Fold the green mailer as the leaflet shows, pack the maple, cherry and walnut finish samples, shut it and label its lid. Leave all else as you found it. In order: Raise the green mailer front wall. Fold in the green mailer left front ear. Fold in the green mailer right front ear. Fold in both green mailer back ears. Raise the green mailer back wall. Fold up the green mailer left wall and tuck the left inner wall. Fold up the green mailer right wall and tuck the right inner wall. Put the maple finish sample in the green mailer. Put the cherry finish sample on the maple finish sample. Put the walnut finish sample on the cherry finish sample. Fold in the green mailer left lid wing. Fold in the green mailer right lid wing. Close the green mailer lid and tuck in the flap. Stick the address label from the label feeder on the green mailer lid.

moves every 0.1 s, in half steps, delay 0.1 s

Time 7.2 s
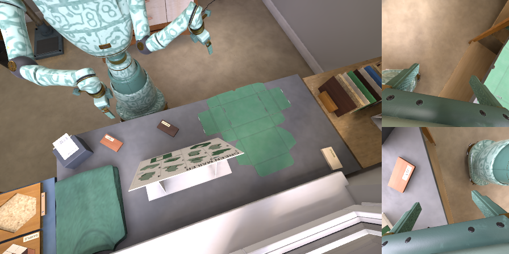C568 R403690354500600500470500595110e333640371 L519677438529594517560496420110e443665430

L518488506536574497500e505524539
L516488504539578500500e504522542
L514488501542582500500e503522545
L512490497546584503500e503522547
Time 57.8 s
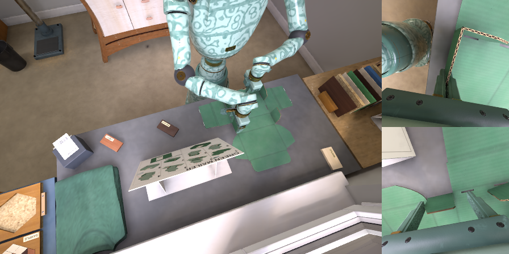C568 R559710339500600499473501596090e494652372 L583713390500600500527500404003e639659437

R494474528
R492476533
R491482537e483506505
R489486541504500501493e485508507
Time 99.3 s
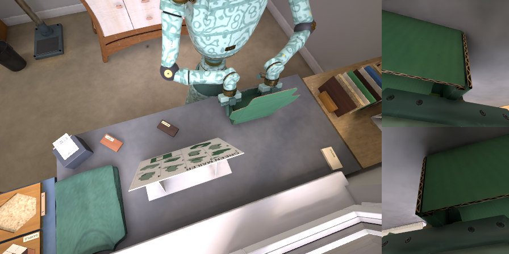C568 R556717356513587453596500527009e476665388 L610717371513587453596500526009e650658451

R496500477494498498500 L486500463
R487500465 L475500457494494500500
R481500454497494497500 L469502450
R476502449 L466502449497492501500
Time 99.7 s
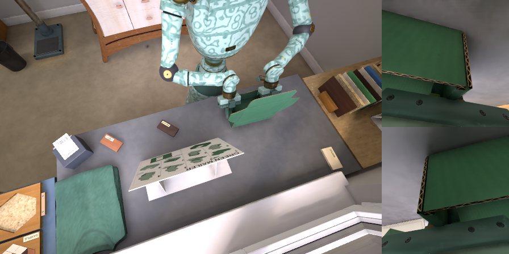C568 R554717352512586451597501526009e475664386 L609716366513586452597499525009e647659447

R476502449499494497500 L468504450
R478502451 L470504455497494501500e463500461
R481502459499496497500 L475504463497494501500
R488502476 L485504477
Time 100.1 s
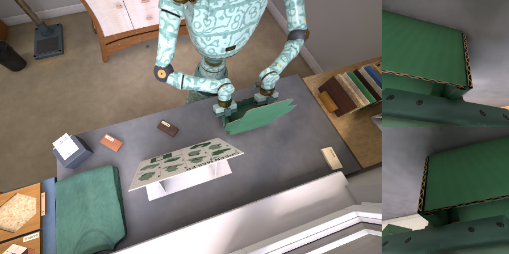C568 R548716339514586451596501529009e470659381 L602716355515586451596499528009e638660438

R496502492
hold
hold
R502502501499500497512 L498504499497498501512
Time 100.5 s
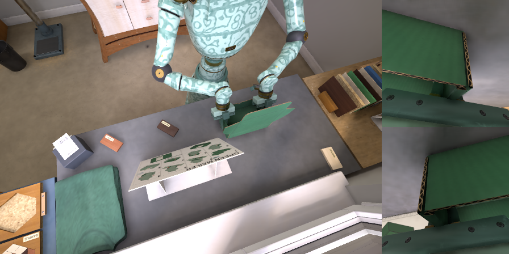C568 R546716336515586451595500530009e469657380 L600716352515586451596500529009e636660436

hold
hold
hold
R498494499500498500540 L502496501500498500539
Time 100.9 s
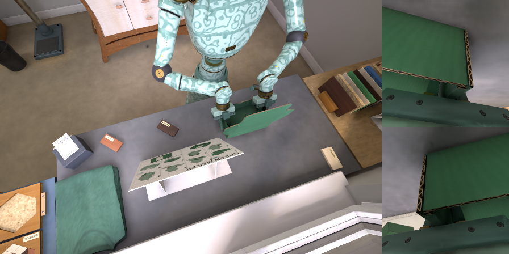C568 R547716336515586451596500530021e469657380 L600716352515586451596500529021e636660436

R496478500500498500540e491490490 L502478501
R492456504508500503519e492482482 L502458505508498503519
R491438514523502506500e498474476 L498440516523500506500
R487424525536500511500e504466467 L498426529536500511500
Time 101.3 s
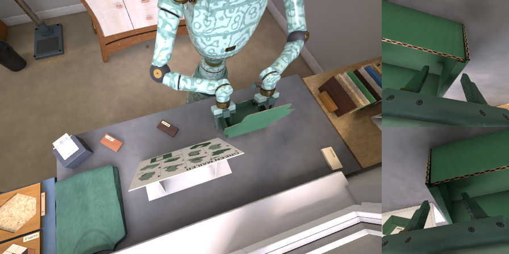C568 R545709336514588455595500530070e467655378 L600709353514589456595501530070e637659435

R474414535546498513500e503454458 L502414541546500515500
R453422540548500514500 L516420559546502513500
R428444544540500513500 L535442577541502511500
R425464542531500509500 L542464577533500510500
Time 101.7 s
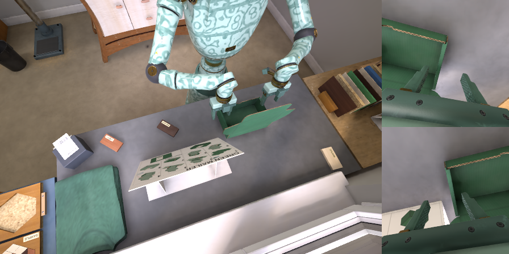C568 R537693344505599485595500530070e466646371 L603692364504599485595500530070e641653430

R438476535525500507500 L535476562525500507500
R460486521517500506500 L522486538516500504500
L509496516508500503500
R495498502
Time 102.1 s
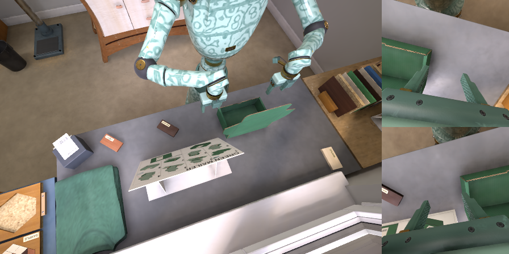C568 R526688350500600499595500530070e456639370 L609688375500600498595500530070e650647433

hold
L499498502
hold
hold
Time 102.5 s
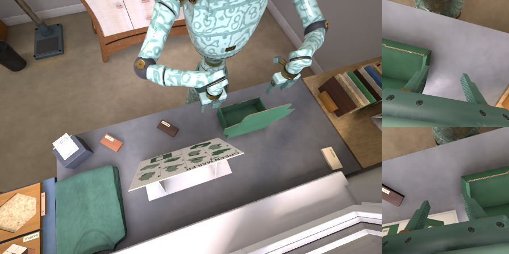C568 R525688350500600500595500530070e456638370 L609688375500600500595500530070e651647433

L500500504
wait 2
L500498500
hold
R499500502
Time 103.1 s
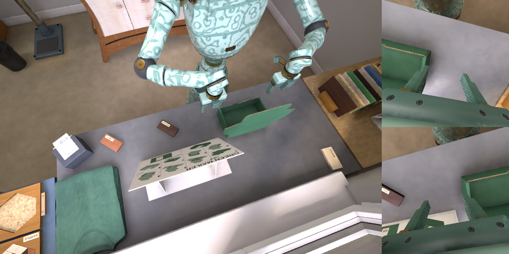C568 R525688350500600500595500530070e456638370 L609688376500600500595500530070e651646434

B500502494
B499505485
B497507475
B496510464
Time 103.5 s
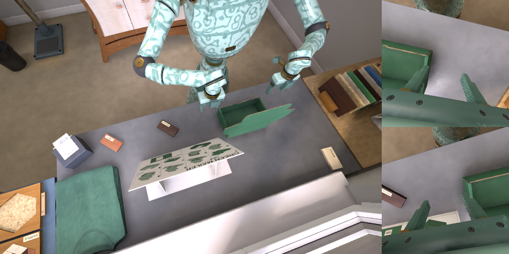C568 R523688351500600500596500527070e455638373 L608688374500600500596500527070e651646432

B496513455
B496515447
B495517439
B494519433
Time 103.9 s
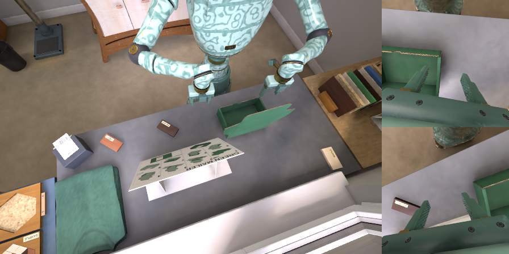C568 R511688359500600500599500512070e448638388 L599688369500600500599500512070e651646421

B494520428
B494521425
B494522423
B494522422
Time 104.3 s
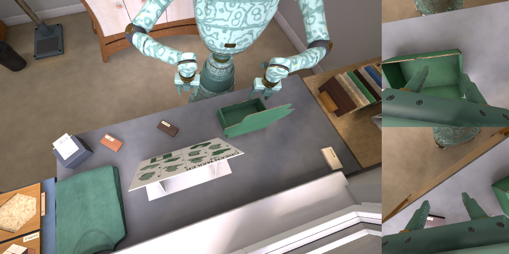C568 R496688374500600500599500490070e441638416 L584688364500600500599500490070e646646403

B493522424
B493521427
B494519431
B495518436
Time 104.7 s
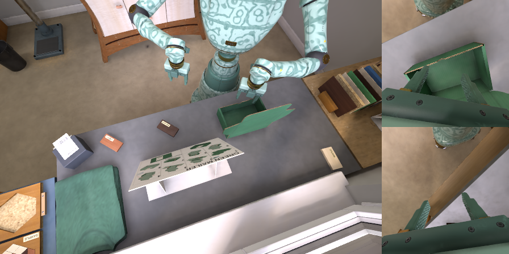C568 R485688392500600500594500467070e441638446 L568688363500600500594500467070e637646386

B495516443
B496514452
B497511461
B497508470
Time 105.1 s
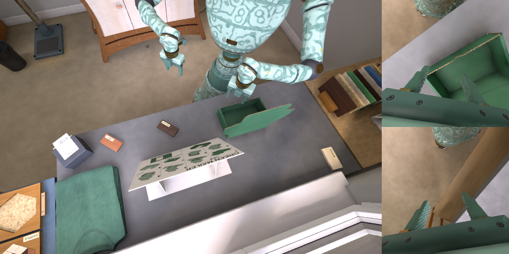C568 R479688406500600500588500452070e445638468 L556688363500600500588500452070e628646374

B498506480
B499503491
hold
hold
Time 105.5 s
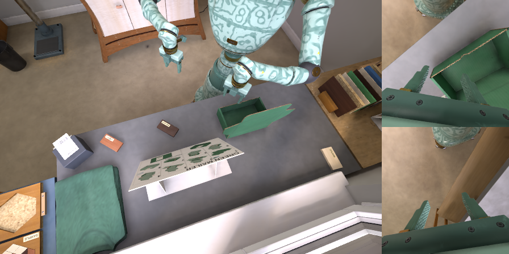C568 R478688411500600500585500447070e448638476 L553688364500600500585500447070e624646370

L523496501499510498520
L554492502499520494500
L585494501500532491500
L606496501499542489500e587488509
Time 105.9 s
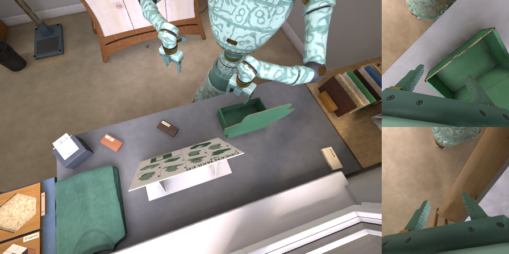C568 R478688411500600500585500448070e448638476 L561687364502600499579498439090e629645370

L617498502499544489500e596488518
L620500503498546488500e599482523
L622500502498546488500e600476529
L622500502499546487500e601470538
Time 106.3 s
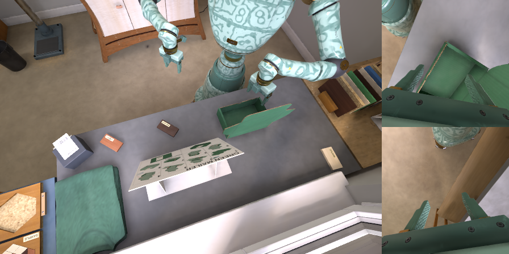C568 R478688411500600500585500448070e448638476 L586687365509599496553491416090e650642374

L622500502499546485500
L621500500497546486500
L620500494498548488500
L618498486499548487500
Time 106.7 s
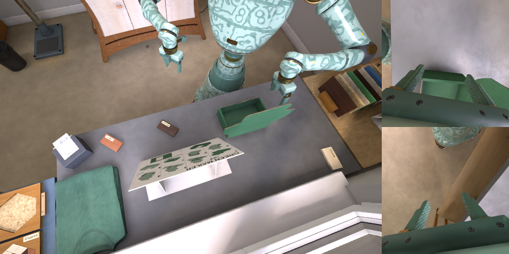C568 R478688411500600500585500448070e448638476 L613687365516598490519487403090e673633384

L611498469499550485500
L602498449497552486500
L590498428498550488500
L578498414498548488500
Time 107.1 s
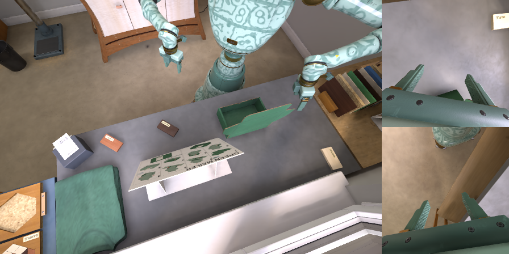C568 R478688411500600500585500448070e448638476 L635687358520596482485485402090e687608391

L570498407498548488500
L568498403499548489500
L565498403499546489500
L564498401496546489500
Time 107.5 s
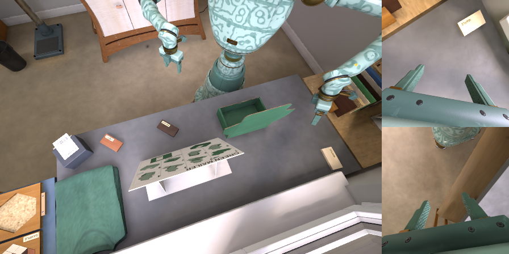C568 R478688411500600500585500448070e448638476 L653687335521594473445488417090e688598393

L564498401496546489500
L564500401497546490500
L563500404497546490500
L563502404496544489500
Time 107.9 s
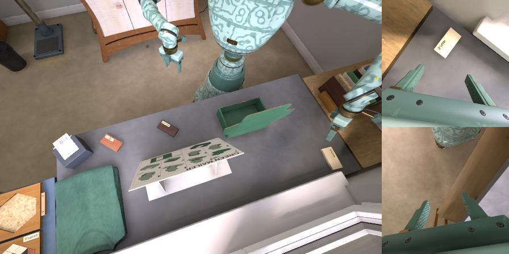C568 R478688411500600500585500448070e448638476 L667687316518592466421492439090e688603392

L560514406496544489500
L552530419497540490500
L529546452499526494500
L506552485498512496500
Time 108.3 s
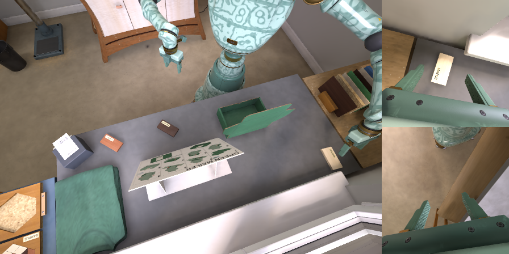C568 R478688411500600500585500448070e448638476 L681691295512590459405499470090e682619388

L497534499
hold
hold
hold
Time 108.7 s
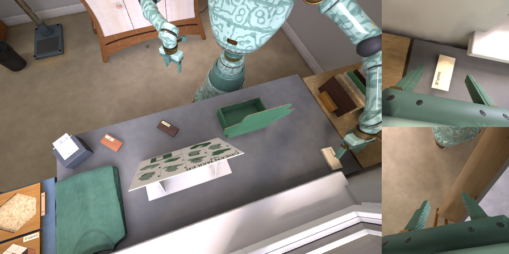C568 R478688411500600500585500448070e448638476 L682697294512590458404500473090e679625386

hold
hold
L496500500
hold
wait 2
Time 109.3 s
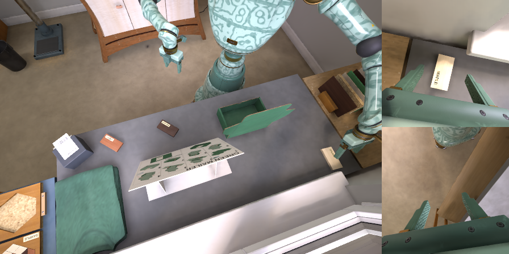C568 R478688411500600500585500448070e448638476 L681697294512590458404500473090e679625386

L498520501500502500490
L498542501
L498560501500502500500
L498566501
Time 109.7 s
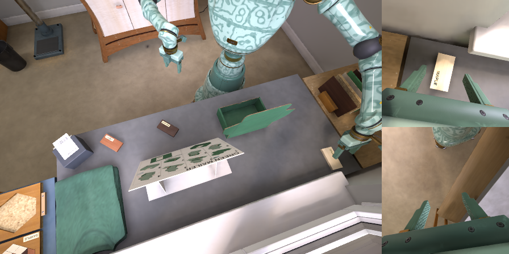C568 R478688411500600500585500448070e448638476 L681702294511590458403500474080e677628386

L499556503500502500500
L501540502
L500532500
L500528500
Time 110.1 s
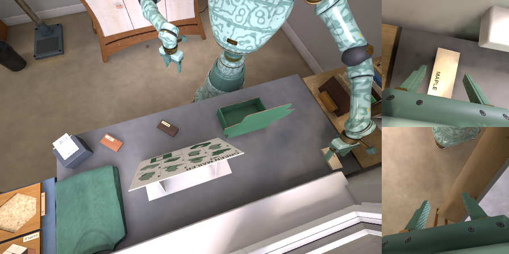C568 R478688411500600500585500448070e448638476 L680714294510590458403500476080e671636384

L500518500
hold
hold
L501498502499500498460
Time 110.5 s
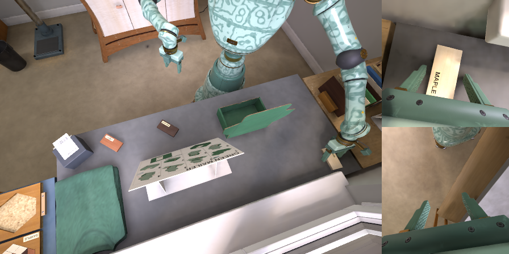C568 R478688411500600500585500448070e448638476 L680718294510590458403500476080e668638383

L501498502500500500460
L501498502500500500460
L500498500500500500490
L500500500500500500490
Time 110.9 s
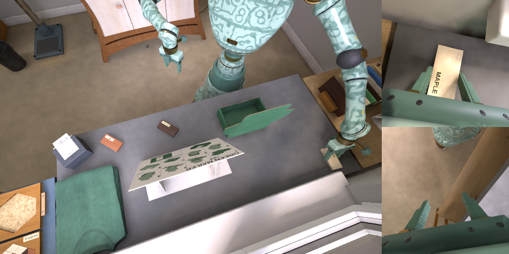C568 R478688411500600500585500448070e448638476 L680718294511590458403500476054e668638383

L500500500500500500490
hold
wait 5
L503498501
hold
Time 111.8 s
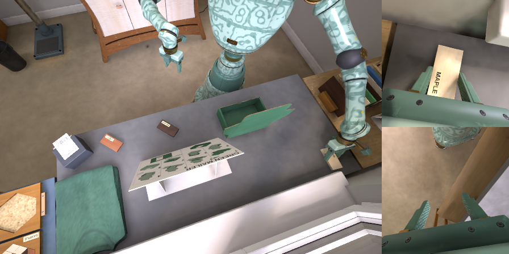C568 R478688411500600500585500448070e448638476 L681718294511590458403500476054e668638383

hold
hold
L498472501
L498440501
L500408500
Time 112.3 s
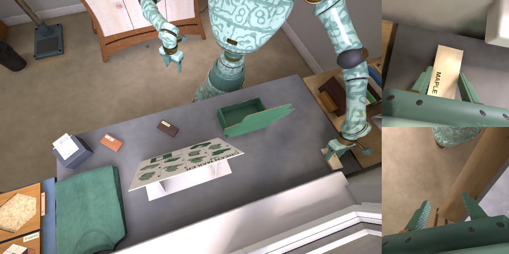C568 R478688411500600500585500448070e448638476 L681718294511590458403500475054e670637384

L497390504498498501500
L486392521501490502500
L470408541501482502500
L452444570501474502500
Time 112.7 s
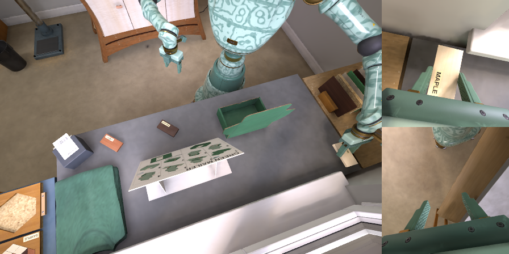C568 R478688411500600500585500448070e448638476 L680694296513590458404500472054e681622388

L437478594503466501500
L431494604503462501500
L431500604503462501500
L431502604503462501500
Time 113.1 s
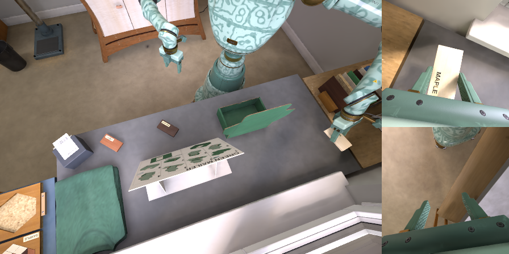C568 R478688411500600500585500448070e448638476 L667687314522590461414500449054e687605392

L431502604503462501500
L432500605502462499500
L432500605502462499500
L430500602500462500500
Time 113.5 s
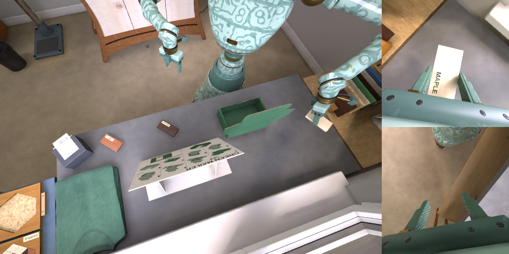C568 R478688411500600500585500448070e448638476 L652687337532590470432500427054e687606392

L427502599501460502500
L415502586503456501500e450602475
L401502565502454499500e420602455
L387502530502458499500e397576433
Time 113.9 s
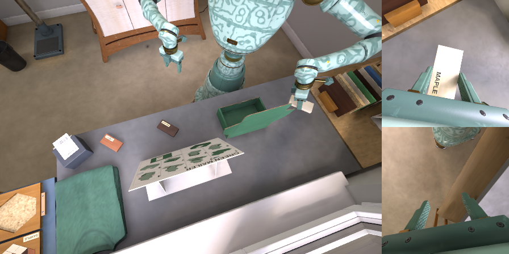C568 R478688411500600500585500448070e448638476 L638687356538590479453500411054e682624389

L377500501500460500500
L377498483500462500500e378500414
L379496475501464502500e380474422
L383496473501464502500e380464436
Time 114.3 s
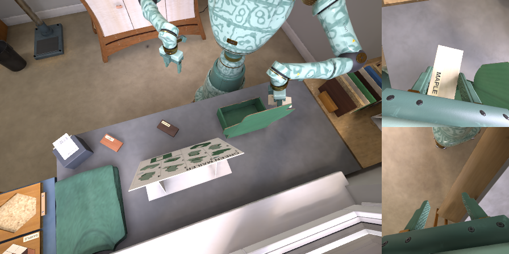C568 R478688411500600500585500448070e448638476 L609687359544589495487500401054e657633372

L382498471499464503500e382474455
L382502471499462503500
L387512473499464503500
L420542482499474503500
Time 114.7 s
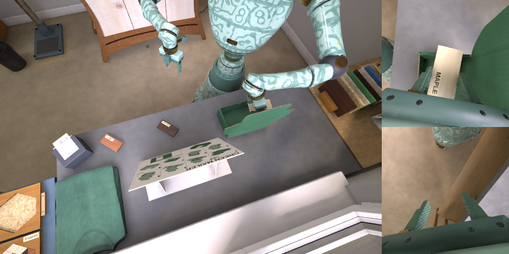C568 R478688411500600500585500448070e448638476 L584687352545589508516500401054e630627361

L457574492497486504500
L483592498497494504500
L496594500499498503500
L501580502
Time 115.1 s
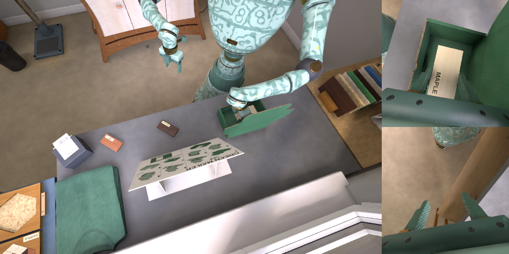C568 R478688411500600500585500448070e448638476 L572701349543589513529500404054e615636365

L502564504e492542527
L502546504e494532522
L502532504
L502518504
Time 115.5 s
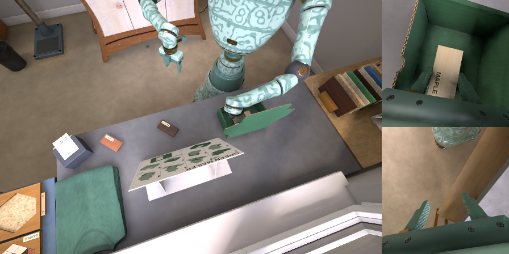C568 R478688411500600500585500448070e448638476 L571714349543589513530500405054e612645370

hold
hold
L501500502501500502512
hold
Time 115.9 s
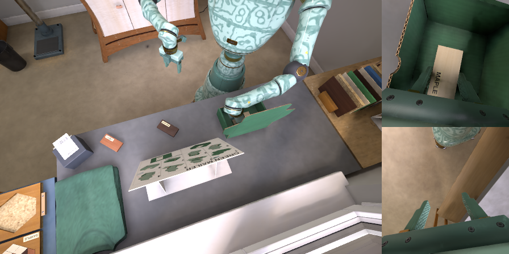C568 R478688411500600500585500448070e448638476 L572717349542590513529500404054e611646371

hold
L502500499
L502500499500500500506
L500498500
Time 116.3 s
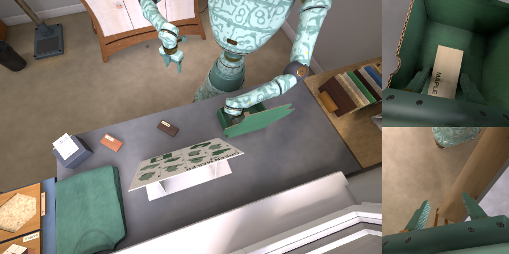C568 R478688411500600500585500448070e448638476 L572717349542590513529500404066e612646371

L498494501
L500492500
L500492500
L501488502
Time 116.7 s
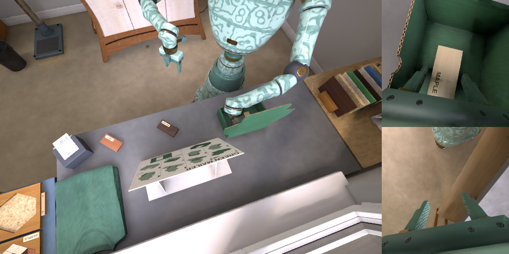C568 R478688411500600500585500448070e448638476 L572716349542590513529500404072e612646371

L501478502
L500452500
L501428502
L504412507
